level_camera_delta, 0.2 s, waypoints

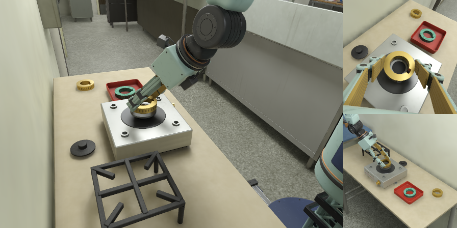R -69 372 646, -52 76 39, 61 0 80, 86. Base. Camera 514, 3 55 83, 100 -5 0

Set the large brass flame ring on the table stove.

R500512499500500500491 B500501500
